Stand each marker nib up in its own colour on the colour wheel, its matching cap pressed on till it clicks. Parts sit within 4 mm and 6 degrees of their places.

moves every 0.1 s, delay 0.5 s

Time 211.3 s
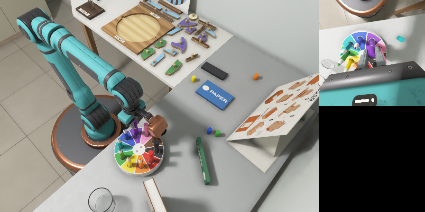C557 R475723372500600500561500579020

R499499500
R499498500
hold
hold
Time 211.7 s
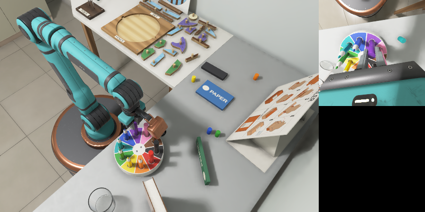C557 R475725373501600500561500579020

hold
hold
R499499501500500500514
hold
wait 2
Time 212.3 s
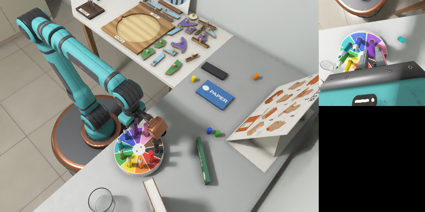C557 R475725372500600500561500579020

R499496500
R499490500
R500481500
R500470501
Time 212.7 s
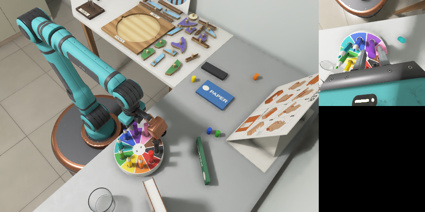C557 R475725373500600500561500579034

R504465506500498500500
R510466515500496500500
R520473526500493500500
R530483538500490500500
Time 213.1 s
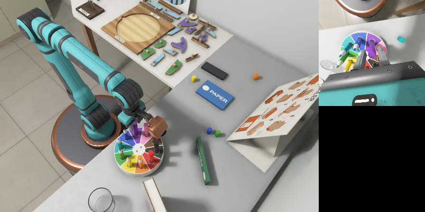C557 R475724373500600500561500579034

R538492547500488500500
R542501552500487500500
R544507554500486499500
R544511555501486499500
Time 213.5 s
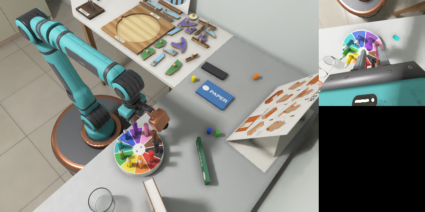C557 R478713375500600500559500580034

R544513555501486499500
R545515555501486500500
R545516555501486500500
R544517555501486499500
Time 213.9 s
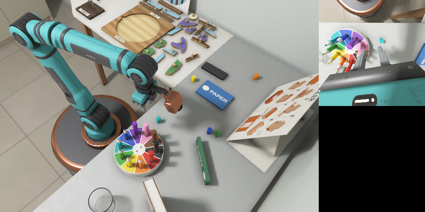C557 R490711390500600499548501588034

R544518554501486499500
R544519554501486499500
R544520554501486499500
R544522553501486500500
